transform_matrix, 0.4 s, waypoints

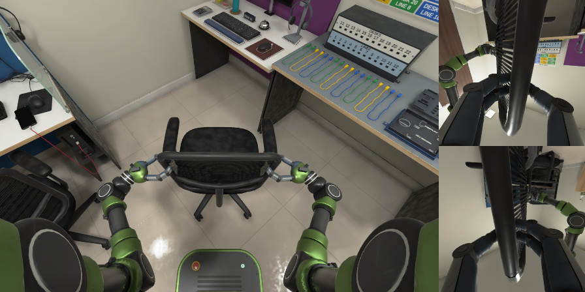R 475 -208 864, 19 98 2, -97 19 -14, 14, tips 0 -20 144, 12 12 146, -12 11 146. L 477 206 864, 19 -98 2, 97 19 14, 16, tips 0 24 145, 12 -9 146, -12 -9 146. Base. Head 0 57. Camera 105 -3 1599, 54 0 -84, 0 -100 0
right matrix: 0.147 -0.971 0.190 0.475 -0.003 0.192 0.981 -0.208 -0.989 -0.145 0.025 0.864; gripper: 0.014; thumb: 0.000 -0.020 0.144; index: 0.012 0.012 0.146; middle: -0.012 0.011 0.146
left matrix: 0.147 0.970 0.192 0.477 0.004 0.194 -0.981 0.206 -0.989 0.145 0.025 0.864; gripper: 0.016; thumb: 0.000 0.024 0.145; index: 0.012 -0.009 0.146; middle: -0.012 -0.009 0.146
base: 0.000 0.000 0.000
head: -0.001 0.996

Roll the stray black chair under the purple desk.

right matrix: 0.147 -0.967 0.206 0.476 -0.006 0.208 0.978 -0.207 -0.989 -0.145 0.025 0.864; gripper: 0.000; thumb: 0.000 -0.002 0.137; index: 0.012 -0.008 0.137; middle: -0.012 -0.008 0.137
left matrix: 0.149 0.967 0.206 0.475 0.001 0.208 -0.978 0.210 -0.989 0.146 0.030 0.864; gripper: 0.001; thumb: 0.000 0.001 0.136; index: 0.012 0.007 0.139; middle: -0.012 0.007 0.139
base: 0.068 0.006 0.121
head: 0.001 0.996
